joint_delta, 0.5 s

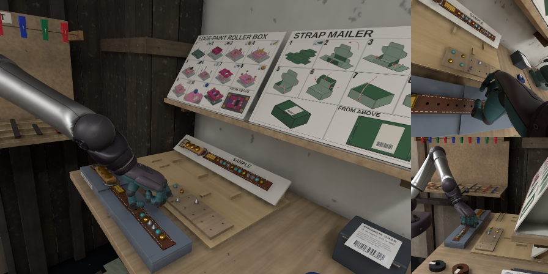R joints -46 37 -87 116 -109 -40 128, 488 -158 43, 0 0 -100, 90 -43 0, 11, tips 18 28 106, 17 65 108, 6 44 70, -10 41 60, -21 40 56. Torso joints 566. Base. Camera 207 -605 402, 69 66 -30, 71 -70 8

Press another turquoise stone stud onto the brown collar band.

R543608573353496471654499t500500500i500500500m500500504r500500503l500500502 B500500500
